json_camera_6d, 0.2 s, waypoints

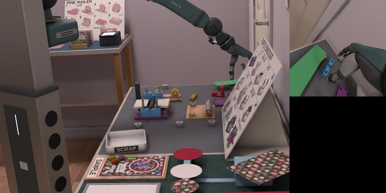R 398 -84 1931, 11 98 19, 99 -12 5, 56, tips 15 -2 124, 15 95 126, 6 43 74. Base. Camera 591, -8 -95 -30
{"arm": {"position": [0.398, -0.084, 1.931], "rotation": [-0.066, -0.184, 0.981, 0.992, -0.118, 0.045], "gripper": 0.056, "thumb": [0.015, -0.002, 0.124], "index": [0.015, 0.095, 0.126], "middle": [0.006, 0.043, 0.074]}, "base": [0.000, 0.000, 0.000]}

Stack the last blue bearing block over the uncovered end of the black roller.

{"arm": {"position": [0.399, -0.074, 1.935], "rotation": [-0.064, -0.182, 0.981, 0.992, -0.117, 0.043], "gripper": 0.056, "thumb": [0.015, -0.002, 0.124], "index": [0.015, 0.095, 0.126], "middle": [0.006, 0.043, 0.074]}, "base": [0.000, 0.000, 0.000]}
